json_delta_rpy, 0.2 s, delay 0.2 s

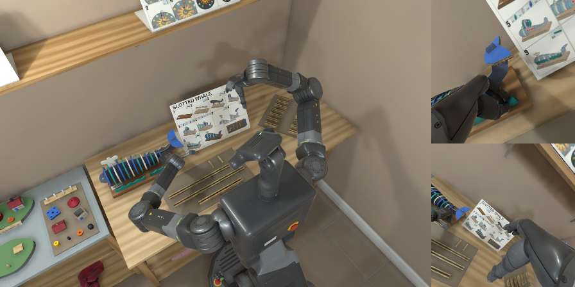R 409 -158 516, 0 0 -100, 100 0 0, 96, tips 15 -12 123, 21 106 124, 4 106 125, -13 107 122, -28 104 102. L 590 129 49, 13 -2 -99, -99 -1 -13, 1, tips 15 -39 124, 25 -54 126, 6 -55 125, -10 -43 55, -22 -42 51. Base. Camera -329 355 1360, 54 -30 -79, -53 -85 -4

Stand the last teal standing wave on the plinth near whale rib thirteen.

{"right": {"position": {"x": -0.3, "y": 0.1, "z": 0.1}}, "left": {"position": {"x": 0.0, "y": 0.3, "z": -1.3}, "grip": 0.00}}
